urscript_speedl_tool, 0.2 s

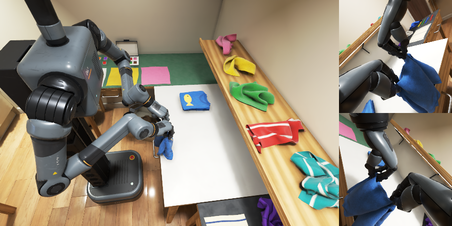R 17 720 453, 21 98 3, 75 -18 63, 0, tips 13 44 122, 24 48 124, 6 54 126, -13 47 121. L -6 744 546, 19 98 3, -89 17 42, 0, tips 18 -40 123, 24 -58 126, 6 -57 126, -13 -48 121. Base. Camera 1721, 4 77 64, 100 -5 0

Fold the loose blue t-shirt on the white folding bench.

speedl(in_tool([-0.028, -0.030, 0.069, 0.10, 0.06, 0.00]), a=5) # right
rq_move(255) # right
set_thumb([0.000, 0.000, 0.000]) # right
set_index([0.000, 0.000, 0.000]) # right
set_middle([0.000, 0.000, 0.000]) # right
set_ring([0.000, 0.000, 0.000]) # right
speedl(in_tool([0.037, -0.010, 0.063, -0.08, 0.04, 0.00]), a=5) # left
rq_move(255) # left
set_thumb([0.000, 0.000, 0.000]) # left
set_index([0.000, 0.000, 0.000]) # left
set_middle([0.000, 0.000, 0.000]) # left
set_ring([0.000, 0.000, 0.000]) # left
set_base([0.000, 0.000, 0.00])
